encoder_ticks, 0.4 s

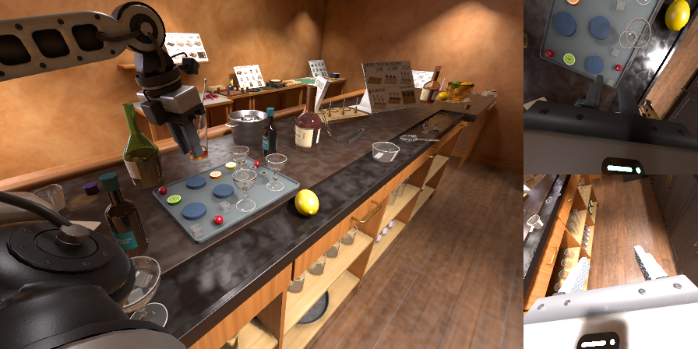R joints 112 64 -90 119 63 -65 -125, 530 -232 247, 84 12 -53, 14 -99 0, 76. L joints 50 121 -35 114 -65 85 17, 282 480 190, 24 1 -97, 22 -98 5, 26. Torso joints 480. Base. Head 48 30. Camera 101 67 378, 58 64 -50, 74 -67 0
3326,2777,1022,3404,2767,1312,626,76,2620,3428,1652,3344,1303,3019,2243,26,480,0,0,2048,2593,2389

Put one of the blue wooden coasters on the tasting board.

3325,2776,1022,3404,2767,1312,625,76,2550,3302,1728,3196,1241,3039,2073,73,480,0,0,2048,2591,2389
